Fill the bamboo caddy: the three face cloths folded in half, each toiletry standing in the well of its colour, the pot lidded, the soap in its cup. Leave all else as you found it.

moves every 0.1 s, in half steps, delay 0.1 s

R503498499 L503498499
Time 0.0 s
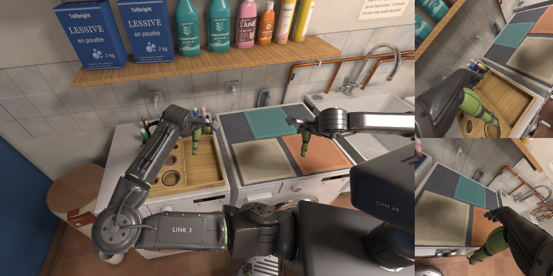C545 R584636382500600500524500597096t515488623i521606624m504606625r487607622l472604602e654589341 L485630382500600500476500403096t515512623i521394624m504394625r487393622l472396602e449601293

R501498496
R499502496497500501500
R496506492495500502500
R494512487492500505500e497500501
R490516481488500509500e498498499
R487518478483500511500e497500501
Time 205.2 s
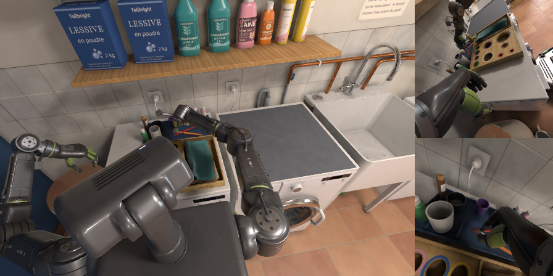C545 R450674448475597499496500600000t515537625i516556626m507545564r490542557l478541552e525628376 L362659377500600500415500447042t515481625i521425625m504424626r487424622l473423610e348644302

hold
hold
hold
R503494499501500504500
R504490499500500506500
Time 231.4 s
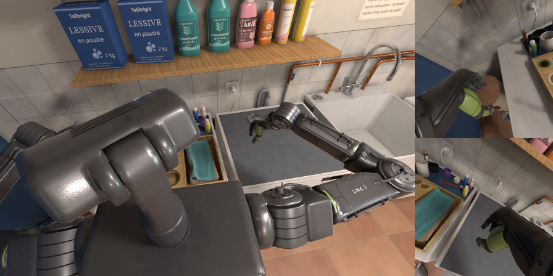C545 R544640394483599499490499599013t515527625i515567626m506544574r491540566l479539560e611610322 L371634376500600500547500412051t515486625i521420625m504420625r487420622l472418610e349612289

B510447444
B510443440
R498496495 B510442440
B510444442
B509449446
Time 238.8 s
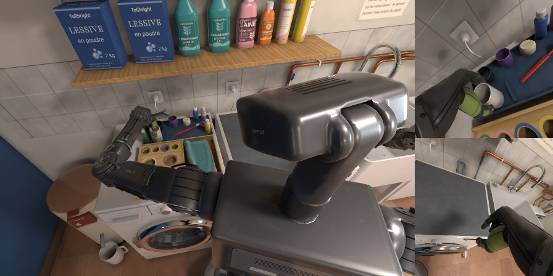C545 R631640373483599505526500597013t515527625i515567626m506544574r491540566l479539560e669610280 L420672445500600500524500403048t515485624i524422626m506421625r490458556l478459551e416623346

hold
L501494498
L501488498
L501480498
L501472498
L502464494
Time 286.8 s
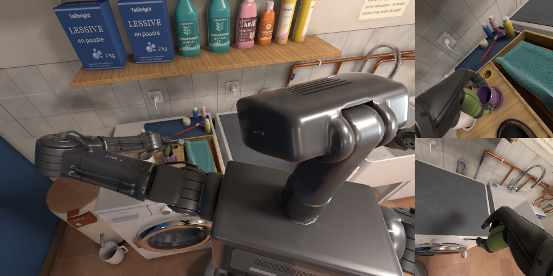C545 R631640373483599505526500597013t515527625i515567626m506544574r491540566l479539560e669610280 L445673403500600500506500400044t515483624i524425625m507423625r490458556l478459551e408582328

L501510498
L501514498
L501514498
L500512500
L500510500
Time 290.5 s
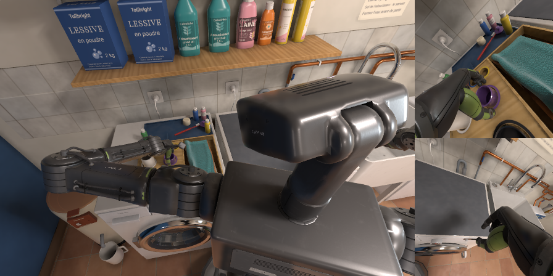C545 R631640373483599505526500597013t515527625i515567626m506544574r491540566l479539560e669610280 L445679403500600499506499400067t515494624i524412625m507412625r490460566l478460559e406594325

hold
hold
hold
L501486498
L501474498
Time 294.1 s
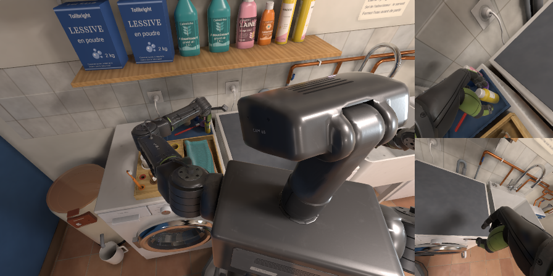C545 R632640373483598505526500597013t515527625i515567626m506544574r491540566l479539560e669610280 L491675457500600500499500400042t515482625i524425626m506425625r490460566l478460559e440618376

L501498498t500496500i500506500m500506500
Lt500500499i500501499m500501499r500500499
Lt500495498i499501499m500503498r500500498l500500499
Lt501489497i499503499m500505498r500500497l500500497
Lt501488497i499504499m500506498r500500497l501500497
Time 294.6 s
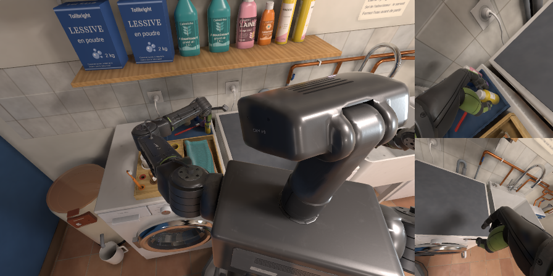C545 R632640373483598505526500597013t515527625i515567626m506544574r491540566l479539560e669610280 L491675457500600500499500400027t515475624i523435625m507432625r490460565l478460559e440618376

Lt501488498i500506499m499507498r500500497
Lt500489498r500500497l501499498
Lt500493499i500504499m500506498r500500497l500499498
Li499503499r500500497l500500498
Lr500500497l500500498
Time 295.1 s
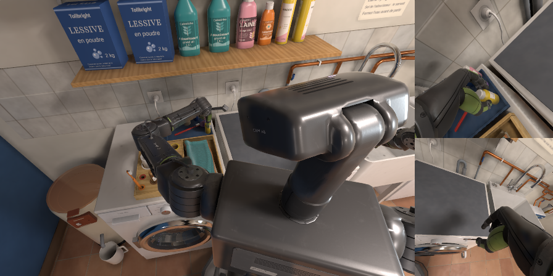C545 R632640373483598505526500597013t515527625i515567626m506544574r491540566l479539560e669610280 L491675457500600500499500400025t515474624i524436625m506432625r490460561l479459555e440618376

L498496499l500499498
L498488499
L498478499t500492498r500499498l500499498
L495470496
L491468495
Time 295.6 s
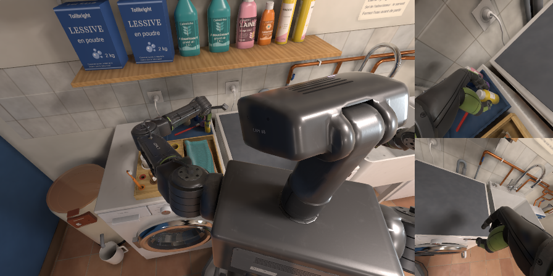C545 R632640373483598505526500597013t515527625i515567626m506544574r491540566l479539560e669610280 L491672457500600500499500400025t515474624i523436625m507433625r490460557l478459552e439616376

L477472494500498500500r499499499
L459476490
L444480484500498500500
L435484481500496500500r500498499
L431488479
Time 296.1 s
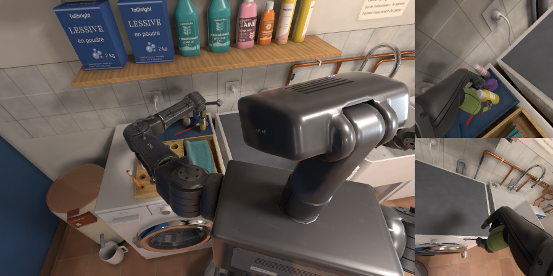C545 R632640373483598505526500597013t515527625i515567626m506544574r491540566l479539560e669609280 L480665455500600500500500400025t515474624i523436625m507433625r490459556l478458551e431613370

L435490479500498500500
L439490476500498500500
L440492472498496499500
L441492470
L444492467500498500500
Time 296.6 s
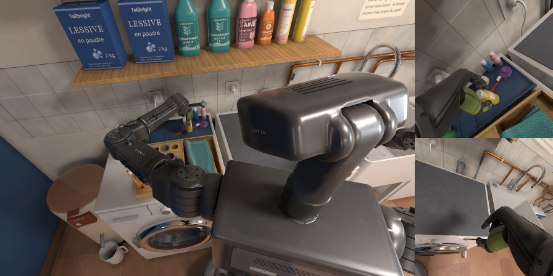C545 R632640373483598505526500597013t515527625i515567626m506544574r491540566l479539560e669610280 L463663449500600500503500400025t515474624i523436625m507433625r490457556l478458551e421610360

L448494462500498500500
L454494458
L463496455500496500500
L473498452
L482502445500498500500
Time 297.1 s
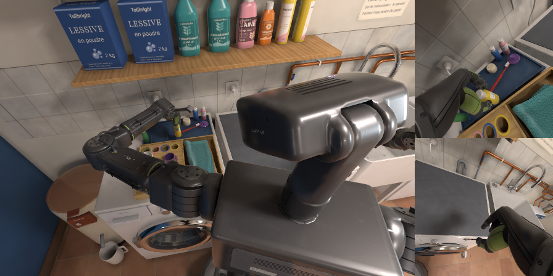C545 R631640373483598505526500597013t515527625i515567626m506544574r491540566l479539560e669610280 L450662438500600500506500400025t515474624i523436625m507433625r490457556l478458551e413605347

L487506440498498499500
L492508450
L498510465
L500508477
L501506485500500500500
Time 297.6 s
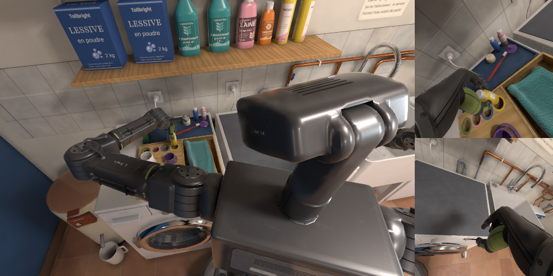C545 R631640373483598505526500597013t515527625i515567626m506544574r491540566l479539560e669610280 L448665426500600500507500400025t515474624i523436625m507433625r490457556l478458551e409601338

L501504492
hold
Lt499492498
hold
hold
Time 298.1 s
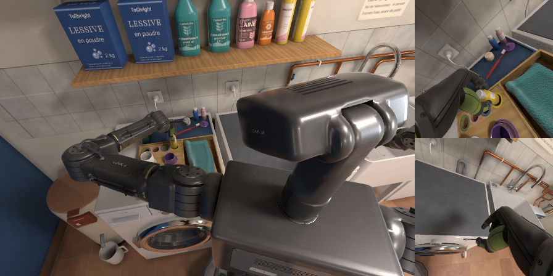C545 R631640373483599505526500597013t515527625i515567626m506544574r491540566l479539560e669610280 L448666424500600500507500400025t515474624i523436625m507433625r490457556l478458551e409601338

L498496499499500497500
hold
L496498499498500495500
L496500499496500492500
L498504499
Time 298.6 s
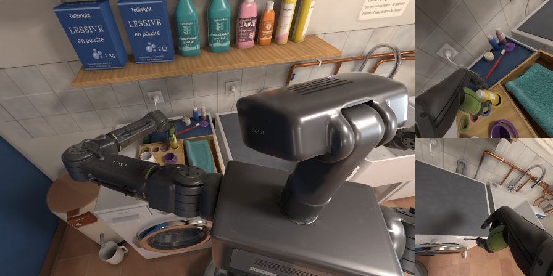C545 R631640373483599505526500597013t515527625i515567626m506544574r491540566l479539560e669610280 L447666425503600498507498400025t514474624i523436625m507432625r490457556l478458551e409601338

L499508497498500499500
L501510496
L501508498
hold
hold
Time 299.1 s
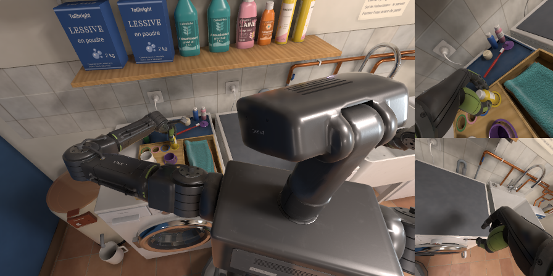C545 R631640373483599505526500597013t515527625i515567626m506544574r491540566l479539560e669610280 L447669425504600496507496400025t514474624i523436625m507432625r490457556l478458551e409602339

hold
L501504496
L501510496
L501514498
L499514497
L499512496
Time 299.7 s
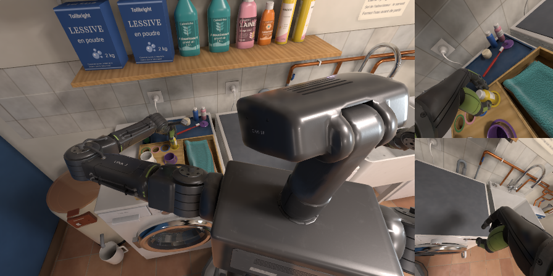C545 R631640373483599505526500597013t515527625i515567626m506544574r491540566l479539560e669610280 L447671425504600496507496400025t514474624i523436625m507432625r490457556l478458551e409602339

L501510498
L501506498
L501504496
Lt501492498
hold
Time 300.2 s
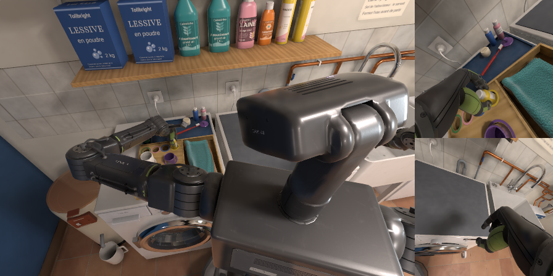C545 R631640373483599505526500597013t515527625i515567626m506544574r491540566l479539560e669610280 L447674425504600497507496400025t514474624i523436625m507433625r490457556l478458551e409603340

hold
hold
hold
Lt500496500i500501500m500502500
Lt499500500i500501500m500501500
Lt500502500i500498500m500498500
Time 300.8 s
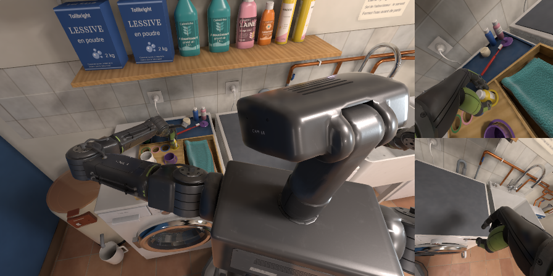C545 R632640373483598505526500597013t515527625i515567626m506544574r491540566l479539560e669610280 L447674424504600497507496400026t515475624i524436625m507432625r490457556l478458551e409603340

Lt500504500i500495500m500496500
Lt500510500i500487500m500489500r500501502l500501501
Lt500509500r500503503l501503503
Lt500505500i500492500r500502506l500502505
Lm500498500r500501504l500501503
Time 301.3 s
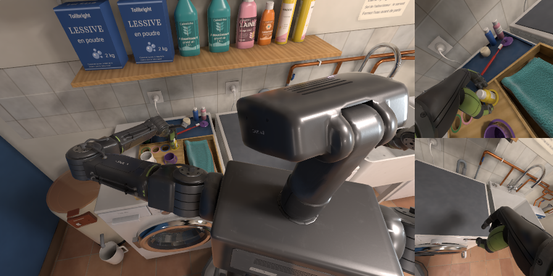C545 R631640373483599505526500597013t515527625i515567626m506544574r491540566l479539560e669610280 L447674424504600496507496400048t514485624i524423625m507422625r490460559l479461554e409603340

Lr500500503l500500502
Lr500500502l501500502
Lr500500502
Lr500500502
Lr500500502l500500502
Lr500500502
Lr500500502l500500502
L501494498
L501484498
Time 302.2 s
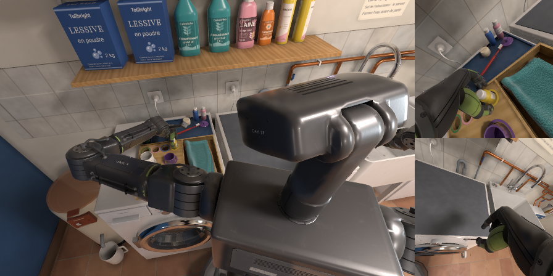C545 R631640373483599505526500597013t515527625i515567626m506544574r491540566l479539560e669610280 L447674424504600496507496400048t515485624i524422625m507421625r490460565l479461559e409603340

L499474497t500501500i500499500
L499466497
L502458505502500501500
L504450518505498504500
L508458531505500504500
